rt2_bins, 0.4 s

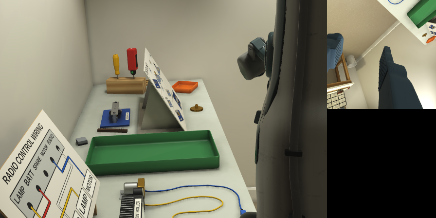R 522 -245 320, 63 -32 -71, 78 30 55, 62. Base. Camera -243 182 657, 92 -21 -34, -24 -97 -5

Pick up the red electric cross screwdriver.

0 137 138 131 140 111 115 79 128 128 128
